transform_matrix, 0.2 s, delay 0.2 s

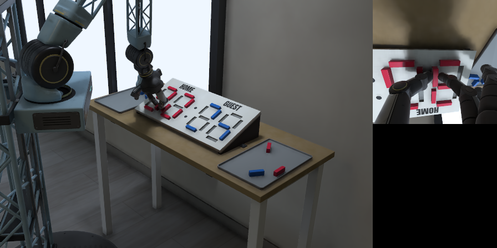R 432 389 71, 27 36 -89, -62 78 13, 10, tips 0 -16 176, 30 111 168, 0 17 178, -30 111 168. Base. Camera 331 -1405 822, 11 90 -43, 99 -12 1
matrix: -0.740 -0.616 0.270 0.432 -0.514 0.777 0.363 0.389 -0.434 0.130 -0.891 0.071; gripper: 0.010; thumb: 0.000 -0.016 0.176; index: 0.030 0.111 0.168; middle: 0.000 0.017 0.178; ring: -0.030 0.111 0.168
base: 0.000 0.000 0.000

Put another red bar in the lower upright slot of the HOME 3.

matrix: -0.764 -0.609 0.214 0.433 -0.533 0.782 0.322 0.390 -0.363 0.132 -0.922 0.070; gripper: 0.000; thumb: 0.000 -0.015 0.175; middle: 0.000 0.013 0.177
